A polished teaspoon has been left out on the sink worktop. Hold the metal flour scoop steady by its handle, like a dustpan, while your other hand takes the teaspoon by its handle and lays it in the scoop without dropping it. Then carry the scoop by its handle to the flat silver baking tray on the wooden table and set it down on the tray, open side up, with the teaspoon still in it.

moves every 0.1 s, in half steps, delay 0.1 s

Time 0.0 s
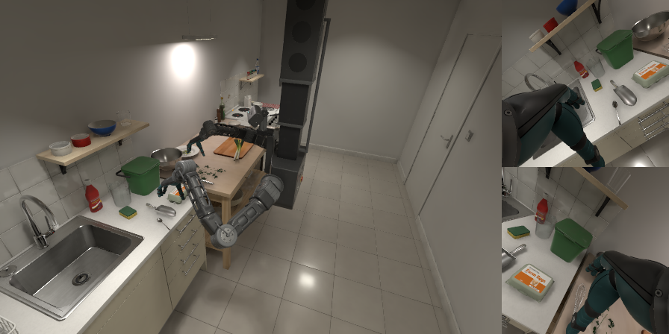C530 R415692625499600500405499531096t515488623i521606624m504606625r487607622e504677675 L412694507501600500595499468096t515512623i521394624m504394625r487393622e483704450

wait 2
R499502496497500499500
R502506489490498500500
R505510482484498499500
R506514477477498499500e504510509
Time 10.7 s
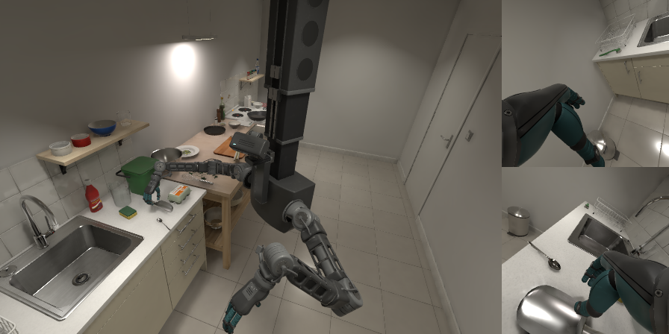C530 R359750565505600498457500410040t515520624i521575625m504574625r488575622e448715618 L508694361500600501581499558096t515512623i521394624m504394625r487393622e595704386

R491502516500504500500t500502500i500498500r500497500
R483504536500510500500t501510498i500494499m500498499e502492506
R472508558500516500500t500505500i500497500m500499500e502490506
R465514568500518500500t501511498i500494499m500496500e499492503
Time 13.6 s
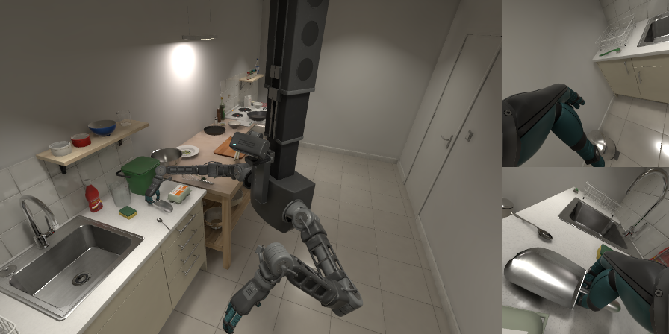C530 R352766579505600497446500416009t515531625i521555626m504553625r488560622e448719617 L508694361500600501581499558096t515512623i521394624m504394625r487393622e595704386

Rt502525491i499489494m500492497r500496499
Rt504537483i499482490m501489495r500495498
Rt505534482i498479489m501490495r501495498
Ri501482491
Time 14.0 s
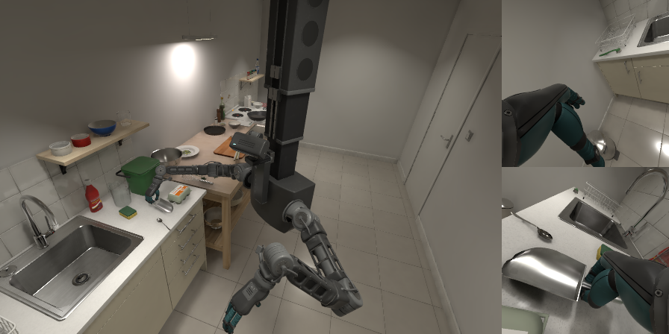C530 R352766579505600497446500416000t514544621i517552624m505548623r488556620e448719617 L508694361500600501581499558096t515512623i521394624m504394625r487393622e595704386

hold
Ri499481491m500492496
Ri499480491
Rt505527485
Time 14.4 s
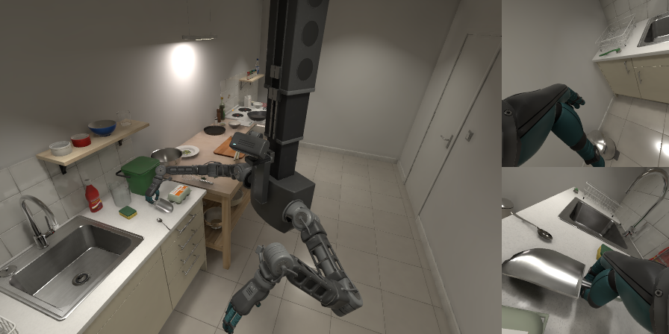C530 R352766579505600497446500416000t515546620i521553624m504547623r488554619e448719617 L508694361500600501581499558096t515512623i521394624m504394625r487393622e595704386

Ri498478490m501493497
hold
R508496497497500495500i497478489
R514494493492500488500t505527485i498477489m502494497
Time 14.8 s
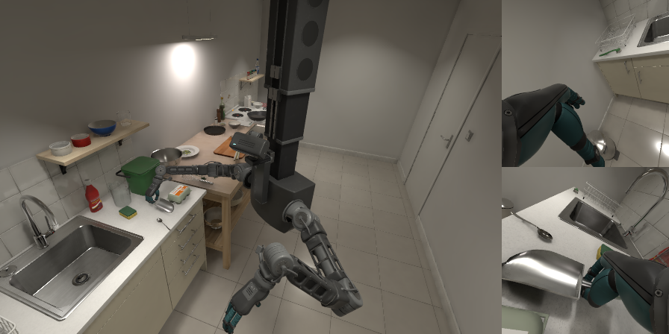C530 R353766579505600497446500416000t515546621i521553625m503545623r488553619e448719617 L508694361500600501581499558096t515512623i521394624m504394625r487393622e595704386

R524492488488500479500
R531490486483500473500m501493496
R536488485482500471500i498476488
R536488485479500470500
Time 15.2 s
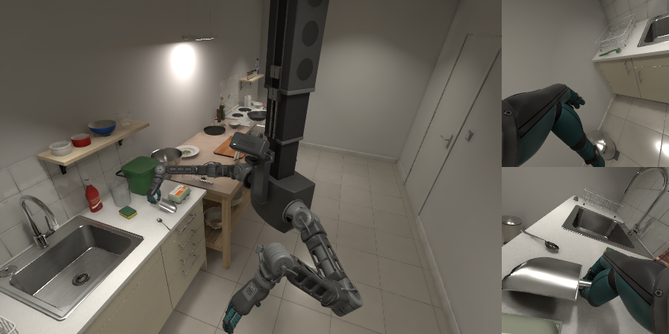C530 R360764575523596486446500416000t516546621i521553626m506545623r489553619e447719616 L508694361500600501581499558096t515512623i521394624m504394625r487393622e595704386

R534488486479500470500t503527484
R535486483482500471500
R538470481482500471500
R538452478483500473500
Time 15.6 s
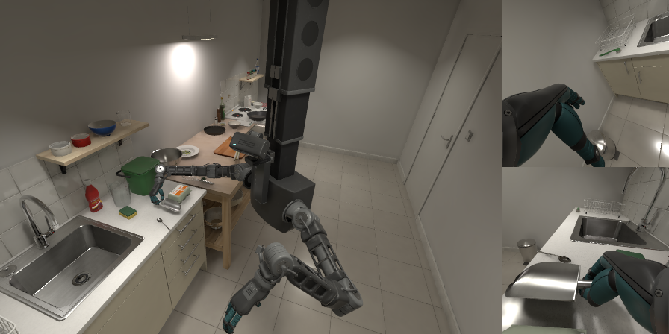C530 R367761572540588474446500416000t516546621i521553626m506545623r489553619e447721614 L508694361500600501581499558096t515512623i521394624m504394625r487393622e595704386

R540438477486500476500
R542430476486500480500
R543428475491500487500e517488525
R542430476
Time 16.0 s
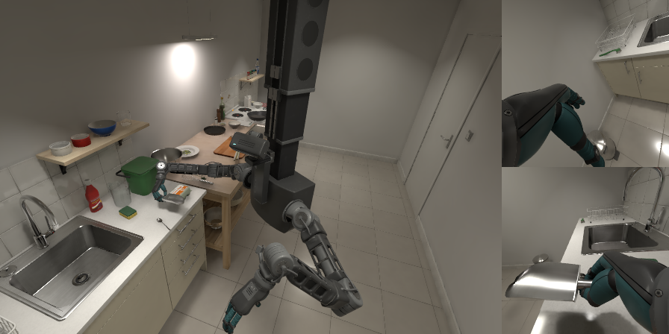C530 R376747567553578466446499416000t516546621i521553626m506545623r489553619e449720617 L508694361500600501581499558096t515512623i521394624m504394625r487393622e595704386

R532444480t502527484
R523462487
R510482493
hold
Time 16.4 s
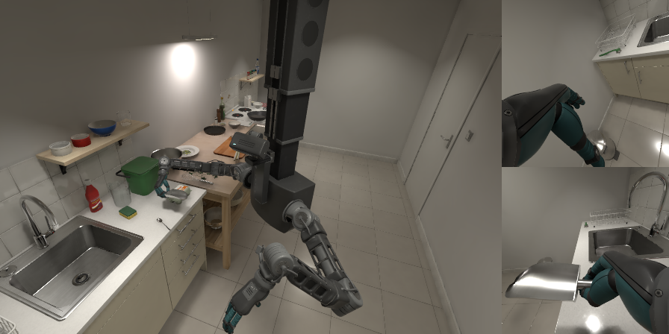C530 R383737563554577466446500416000t516546621i521553626m506545623r489553619e453719621 L508694361500600501581499558096t515512623i521394624m504394625r487393622e595704386

hold
Ri498477488
B500499499
B496497493
B489492483
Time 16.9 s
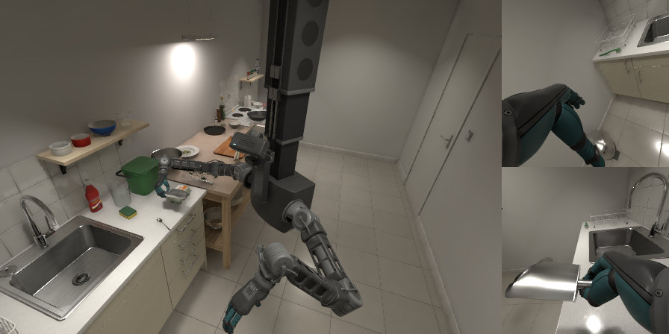C530 R383737563554577465446500416000t516546621i521553625m506545623r489553619e453719621 L508694361500600501581499558096t515512623i521394624m504394625r487393622e595704386

B481486470
B473480457
B466473446
R502500503 B461467437
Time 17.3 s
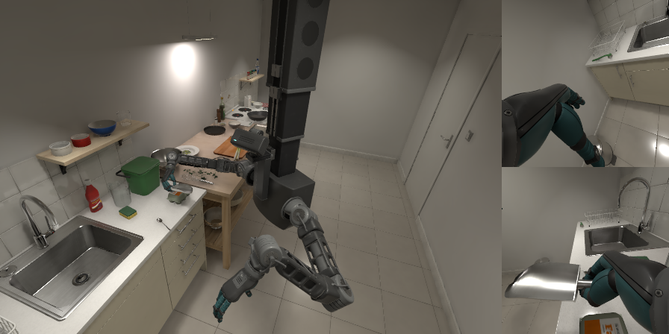C530 R389736584551577461440500420000t516546621i521553625m506545623r489553619e464719636 L498694373500600501586499552096t515512623i521394624m504394625r487393622e587704390

Rt501527484 B458462430
B457457425
B458452422
B461449421
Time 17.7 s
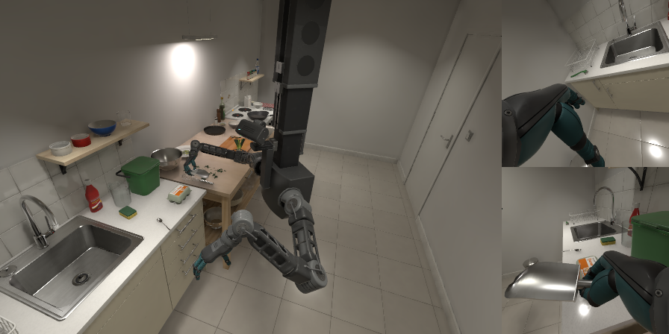C530 R412737637542577452425500434000t516546621i521553625m506545623r489553619e495719673 L476694408501600501594499533096t515512623i521394624m504394625r487393622e567704407

B464449422
B469450426
B475453433
Ri498478489 B480457441
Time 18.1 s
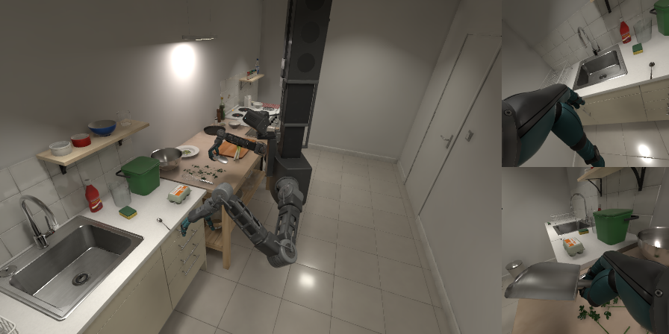C530 R444737692530577443412500453000t516546621i521553625m506545623r489553619e533719708 L454694455501600501599499511096t515512623i521394624m504394625r487393622e542704433

B485464450
B490472460
Ri498477489 B494481473
B497490486
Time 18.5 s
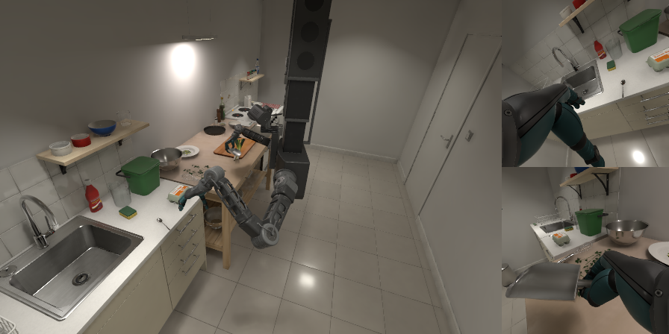C530 R469736726521577440406500467000t516546621i521553626m506545623r489553619e559719728 L443694490501600500600499496096t515512623i521394624m504394625r487393622e527704455

hold
Rt500527484
hold
hold
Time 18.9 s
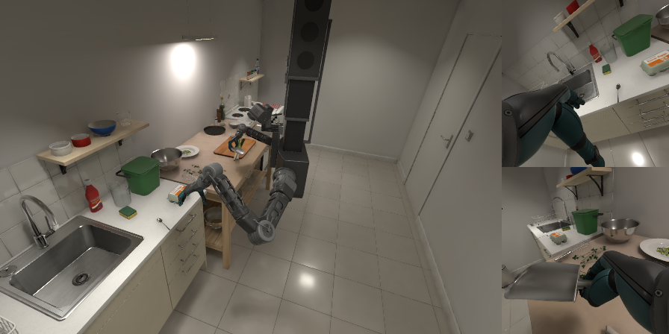C530 R472737730520577439405500469000t516546621i522553626m506545623r489553619e563719730 L441694495501600500600499494096t515512623i521394624m504394625r487393622e524704458

hold
hold
hold
R489504481500506500500 L486514507500494500500t500494501i500506501m500507500r500507500
